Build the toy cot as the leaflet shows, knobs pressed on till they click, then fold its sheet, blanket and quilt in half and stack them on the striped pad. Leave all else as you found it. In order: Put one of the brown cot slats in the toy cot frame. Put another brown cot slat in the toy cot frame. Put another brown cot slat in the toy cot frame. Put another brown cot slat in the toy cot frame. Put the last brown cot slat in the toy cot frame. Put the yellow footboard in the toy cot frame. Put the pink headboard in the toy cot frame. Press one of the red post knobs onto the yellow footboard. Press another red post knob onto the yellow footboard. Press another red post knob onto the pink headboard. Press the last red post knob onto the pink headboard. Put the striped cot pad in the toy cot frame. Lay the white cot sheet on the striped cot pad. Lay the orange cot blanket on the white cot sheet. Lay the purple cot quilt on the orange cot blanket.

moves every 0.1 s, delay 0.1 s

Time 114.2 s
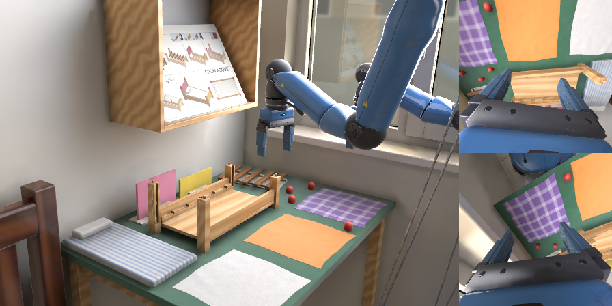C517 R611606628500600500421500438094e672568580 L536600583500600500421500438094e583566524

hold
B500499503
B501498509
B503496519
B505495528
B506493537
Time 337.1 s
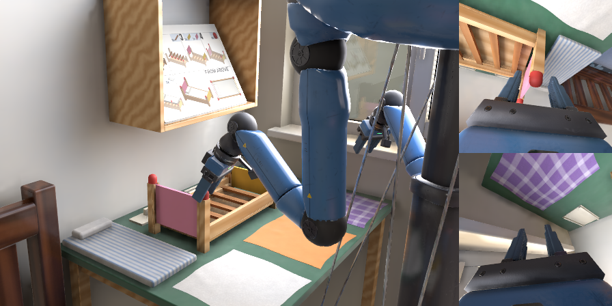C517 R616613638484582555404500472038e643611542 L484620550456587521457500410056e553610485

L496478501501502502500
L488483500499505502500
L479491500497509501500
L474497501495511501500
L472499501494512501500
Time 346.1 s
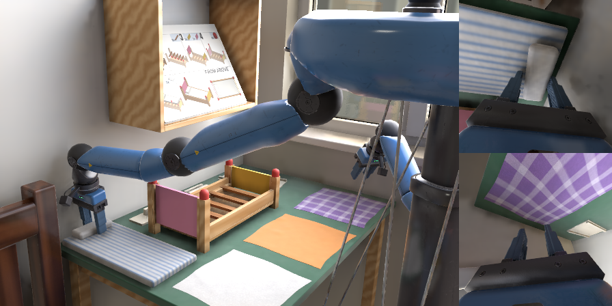C517 R616636638484582555404500472038e643634542 L405657567506599513419497558044e473587527

L501499500500500500490
L501500500500500500490
L500500500500500500490
hold
hold
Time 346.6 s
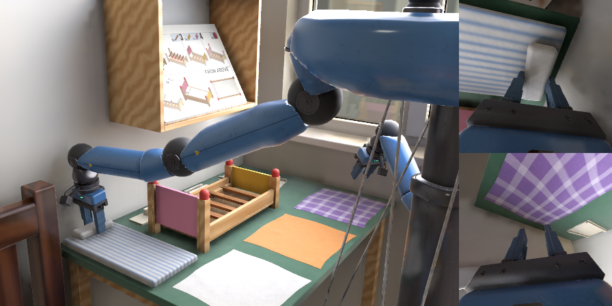C517 R616636638484582555404500472038e643634542 L405657567506599513419497558044e473587527

R500500500
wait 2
R500498500 L500498500
R500492500e500492500 L500492500e500493500
R500484500e500483499 L501484500e500483501
R501479500e500479499 L501478500e500478501
R501481499e500480499 L501479499e500479501
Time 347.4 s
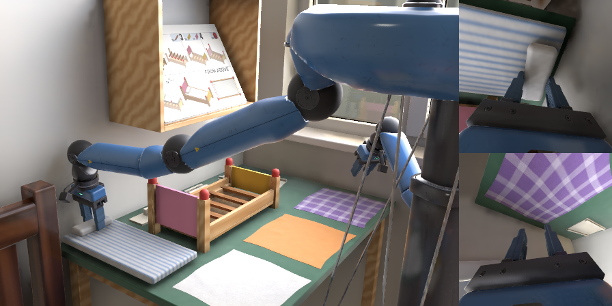C517 R616631638484582555404500472038e643628543 L405652567506599513419497558044e474581527

R500486499e500485499 L500485499e500484500
R500493500e500493499 L500493500e500491500
hold
hold
hold
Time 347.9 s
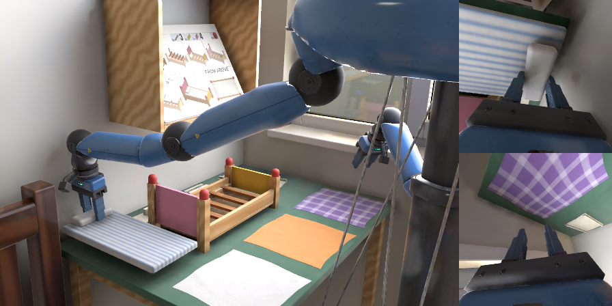C517 R616626638484582555404500472038e643624542 L405647567506599513419497558044e474577527

hold
hold
R500497500 L500497499
R500492500e500492500 L500492500e500491500
R500486500e500484499 L501486500e500483501
R500481500e500480499 L501480500e500479501
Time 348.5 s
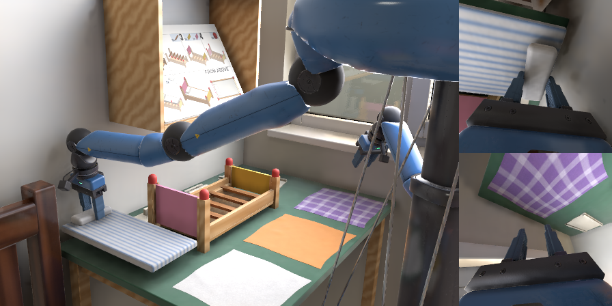C517 R616622638484582555404500472038e643620542 L405643567506599513419497558044e474574527

R500477499e500480501 L501476499e500480500
R500474499e499480503 L500474499e501481500
R500477500e499480502 L500477499e500481500
R500480501e500480501 L501480500e500480500
R501480500e500480500 L501480500e500479501
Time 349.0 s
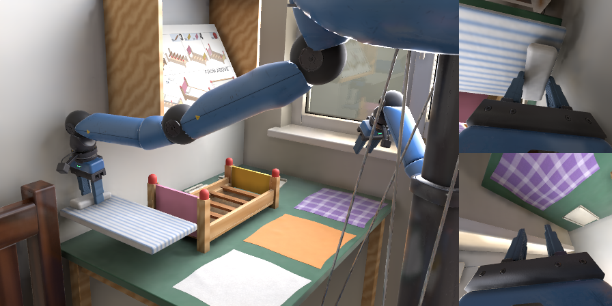C517 R616611638484582555404500472038e643609543 L405632567506599513419497558044e474563526

R501479500e500480500 L500479500e500479501
R500479500e500480500 L500478499e500479500
R500479500e500480500 L501478499e500479500
R500479499e500479500 L501479500e500479501
R500481499e500480499 L500481500e499478501
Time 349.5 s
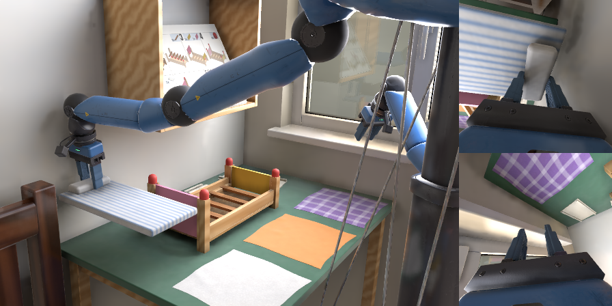C517 R616598638484582555404500472038e643598544 L405619567506599513419497558044e474552526

R500481500e500480499 L500481500e499479501
R500479500e500480500 L500479500e500480500
R501480500e500480500 L501479500e500480500
R501481500e500480499 L501480500e500479501
R500481500e500480499 L500480500e500479501
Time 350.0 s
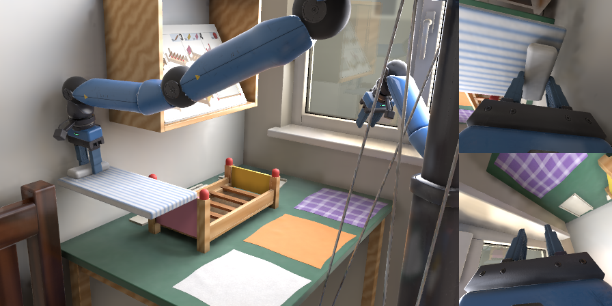C517 R616587638484582555404500472038e643586543 L405608567506599513419497558044e474540527

R500479500e500480500 L500479499e500479500
R500481500e500480499 L500481499e499478500
R500486500e501480496 L500486500e499477501
R500492499e501487496 L501491500e499485501
hold
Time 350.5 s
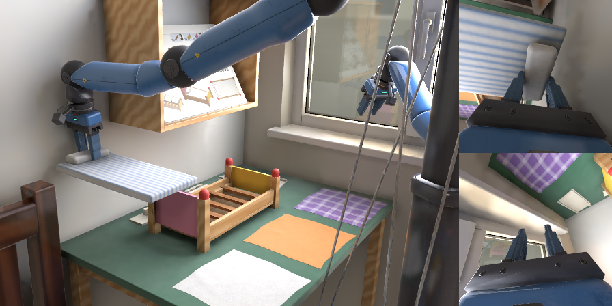C517 R616579638484582555404500472038e643576542 L405600567506599513419497558044e474530527

hold
hold
hold
hold
R501499500 L504499497499499500500
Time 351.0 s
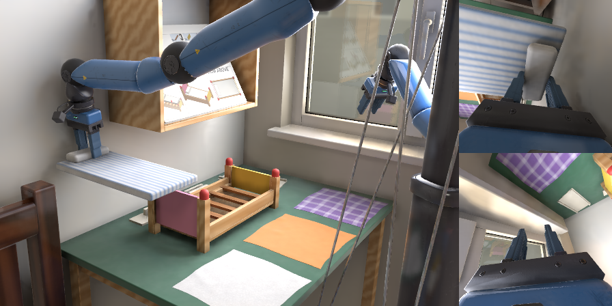C517 R616579638484582555404500472038e643576542 L405600567506599513419497558044e474530527

L509499493499498500500
L514501489500497500500
L518501487500497499500
L522501484500496499500
L525501482500495500500
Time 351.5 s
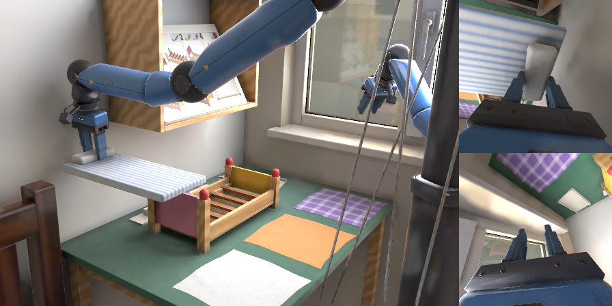C517 R616579638484582555404500472038e643576542 L412600562505599513416497554044e483546521

L526502482500495499500
L525502483500494499500
L524502485500493499500
L522502488499492499500
L521501491499491499500
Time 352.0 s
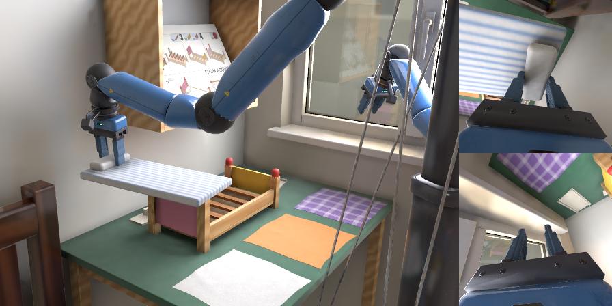C517 R616579638484582555404500472038e643576542 L427601553503599514409497542044e497559515

L520501493500491500500
L519501494500490500500
L519501496500489499500
L518501497500489499500
L518502497500489500500
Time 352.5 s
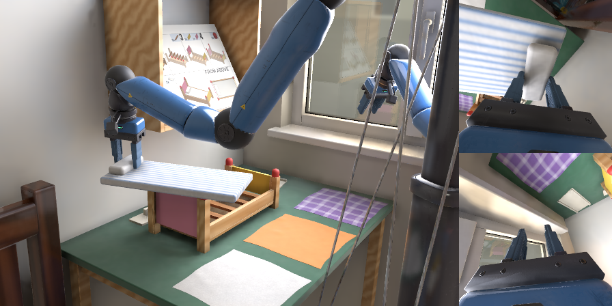C517 R616579638484582555404500472038e643576542 L437602551501599515403497524044e508566511

L518502497500489500500
L518501497500489499500
L517500497500489499500
L518501496499489500500
L518502497499489500500
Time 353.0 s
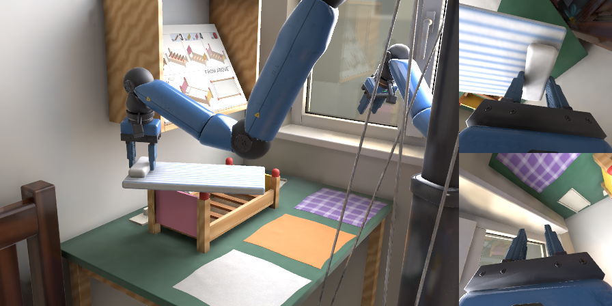C517 R616579638484582555404500472038e643576542 L447602549497599514400497502044e517571508

L517501498500489499500
L517501499500489499500
L516501501500489499500
L515501504500489500500
L514501506500489500500
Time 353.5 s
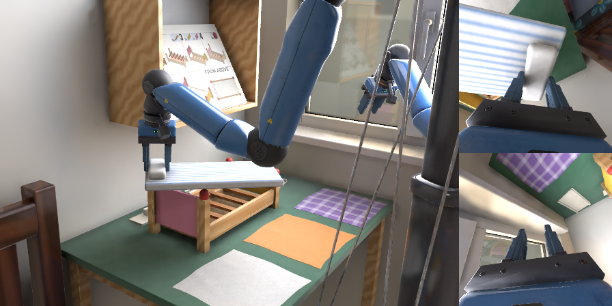C517 R616579638484582555404500472038e643576542 L457603549494599513402497478044e526573506

L513501508500489499500
L512501510501489499500
L511501512501489500500
L511501514500489500500
L511501515500489499500
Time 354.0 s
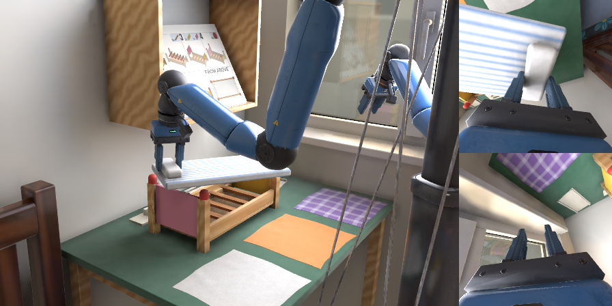C517 R616579638484582555404500472038e643576542 L463604556491599512410497457044e529574506

L510501515500489499500
L510501515500489500500
L511501514501489500500
L511501514501489500500
L510501515500489500500
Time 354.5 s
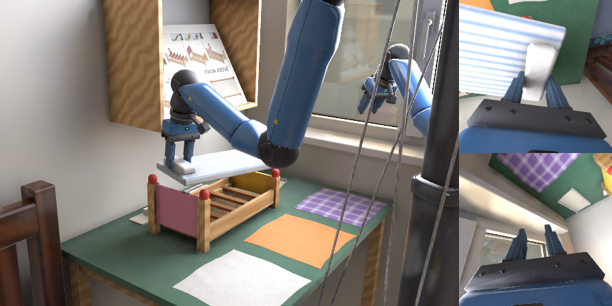C517 R616579638484582555404500472038e643576542 L468605563489599510420497440044e531574508

L510501515500489499500
L510501514501489499500
L510501513501490500500
L509501512500491500500
L507500510500493500500
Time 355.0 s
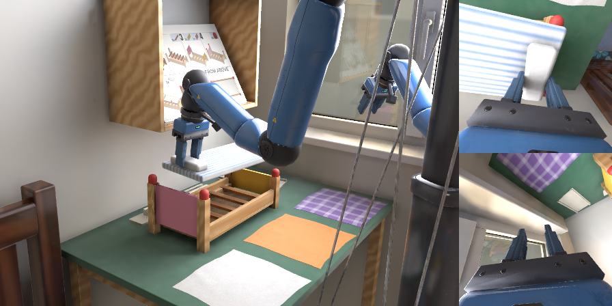C517 R616579638484582555404500472038e643576542 L473606571487599508434497425044e531574511

L505500508500495499500
L504500506501496499500
L503500503501497500500
L502500501500498500500
hold
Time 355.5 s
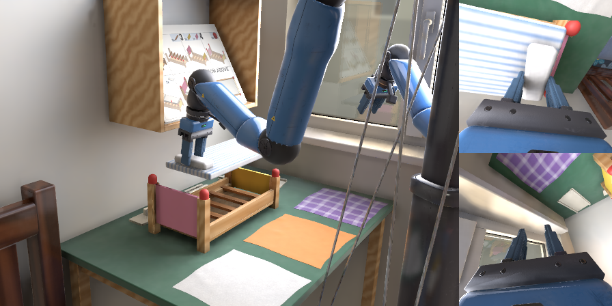C517 R616579638484582555404500472038e643576542 L476606575487599507441498419044e531573512

hold
hold
hold
L500501500
L499503500
L499505500
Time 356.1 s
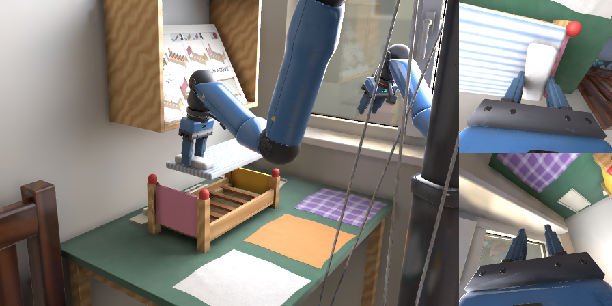C517 R616579638484582555404500472038e643576542 L475607575487599506441497419044e531573512

L499505500
L498504500
L498504500
L499505500
L499505500
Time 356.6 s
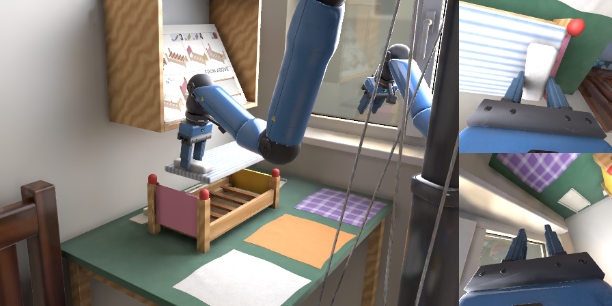C517 R616579638484582555404500472038e643576542 L475610575487599506441497419044e531573512

L499505500
L498505500
L498505500
L499504500
L499504500
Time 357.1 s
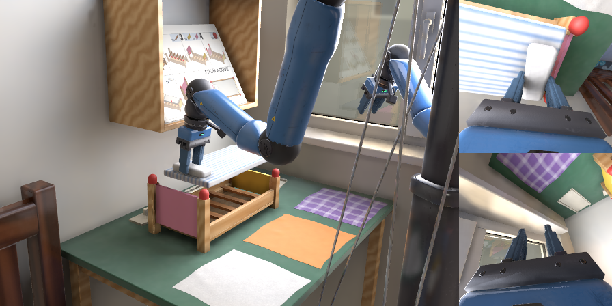C517 R616579638484582555404500472038e643576542 L474613575487599506441497419044e531573512

L499505500
L499505500
L499505500
L498505500
L498504500
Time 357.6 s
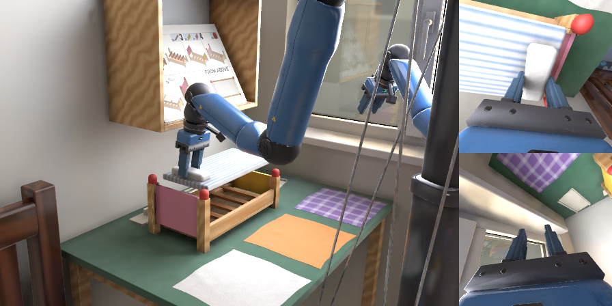C517 R616579638484582555404500472038e643576542 L473616575487599506441497419044e531574512

L499504500
L499505500
L499505500
L499505500
L499505500
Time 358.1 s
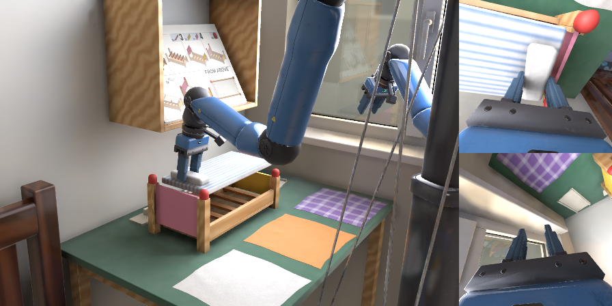C517 R616579638484582555404500472038e643576542 L472619575487599506441497419044e531574512

L499505500
L499505500
L500505500
L500505500
L500505500
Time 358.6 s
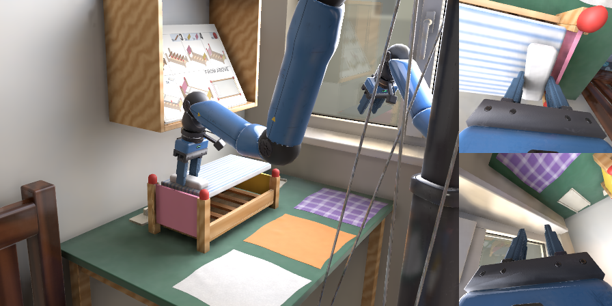C517 R616579638484582555404500472038e643576542 L472623575487599506441497419044e531574511

L500505500
L499505500
L499505500
L500505500
L500505500
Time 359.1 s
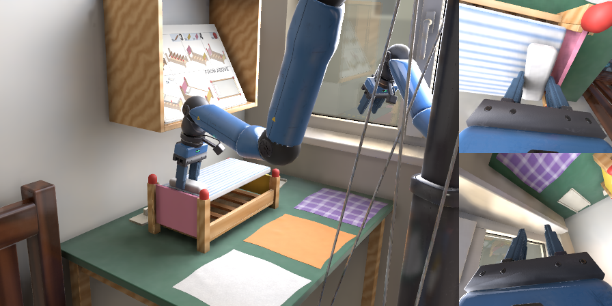C517 R616579638484582555404500472038e643576542 L471625575487599506441497419044e531574511

L500505500
L500504500
L501505500
L501505500
L500505500
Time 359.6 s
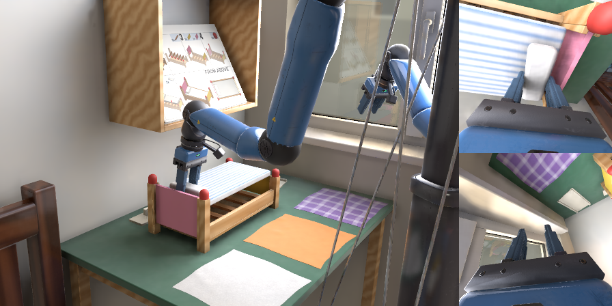C517 R616579638484582555404500472038e643576542 L472628575487599507441498419044e531574511

L499505499
L500505499499499501500
L500506499
L499506499
L499506499
